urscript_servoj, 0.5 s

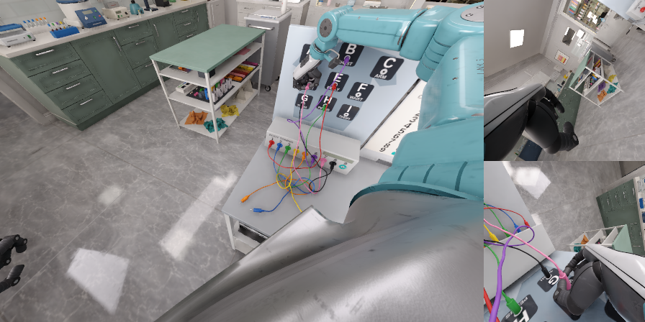R joints -50 112 45 70 99 -62 -46, 493 -604 269, -13 -53 -84, 77 47 -42, 2, tips 18 35 106, 19 58 108, 7 45 62. L joints -9 20 29 128 63 -61 -45, 429 338 182, 55 -6 -83, -71 50 -50, 13, tips 18 -27 107, 17 -67 108, 7 -43 74. Torso joints 349. Base. Head -33 52. Camera 117 -40 598, 51 -34 -79, -55 -84 0
servoj([-0.8639, 1.9551, 0.7790, 1.2161, 1.7246, -1.0755, -0.7942]) # right
rq_move(251) # right
set_thumb([0.018, 0.035, 0.106]) # right
set_index([0.019, 0.058, 0.108]) # right
set_middle([0.007, 0.045, 0.062]) # right
servoj([-0.1554, 0.3574, 0.5070, 2.2331, 1.1049, -1.0593, -0.7940]) # left
rq_move(222) # left
set_thumb([0.018, -0.027, 0.107]) # left
set_index([0.017, -0.067, 0.108]) # left
set_middle([0.007, -0.043, 0.074]) # left
set_torso([0.349])
set_base([0.000, 0.000, 0.0000])
set_head([-0.5809, 0.9079])

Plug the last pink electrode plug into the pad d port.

servoj([-0.8646, 1.9531, 0.7778, 1.2074, 1.7157, -1.0612, -0.8019]) # right
rq_move(255) # right
set_thumb([0.020, 0.054, 0.095]) # right
set_index([0.022, 0.040, 0.095]) # right
set_middle([0.007, 0.045, 0.063]) # right
servoj([-0.1549, 0.3572, 0.5058, 2.2339, 1.1030, -1.0593, -0.7930]) # left
set_base([0.000, 0.000, -0.0003])
set_head([-0.5792, 0.9079])
